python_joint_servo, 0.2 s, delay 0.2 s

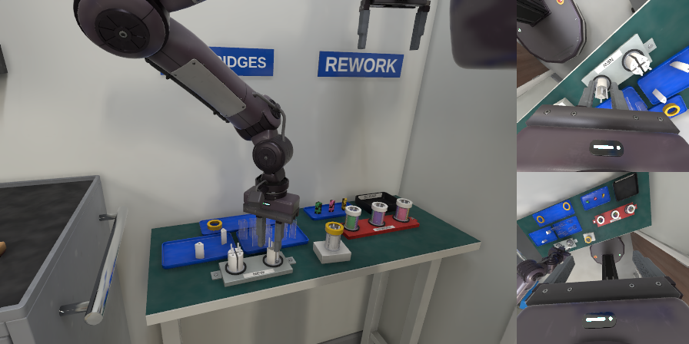R joints 153 -5 -137 100 -25 54 -160, 443 30 496, 0 0 -100, 0 -100 0, 110. L joints 36 65 -80 104 -54 -29 86, 319 295 75, 0 0 -100, 52 85 0, 28. Torso joints 923. Base. Camera -216 367 439, 94 -8 -34, -8 -100 2
right.servo_j([2.677, -0.088, -2.387, 1.740, -0.445, 0.949, -2.788])
right.gripper.move(0.110)
left.servo_j([0.625, 1.128, -1.392, 1.814, -0.942, -0.512, 1.502])
left.gripper.move(0.028)
torso.move(0.923)
base.move(0.000, 0.000, 0.000)

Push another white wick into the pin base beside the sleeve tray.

right.servo_j([2.674, -0.090, -2.389, 1.737, -0.444, 0.949, -2.789])
left.servo_j([0.739, 1.196, -1.402, 1.798, -1.012, -0.404, 1.169])
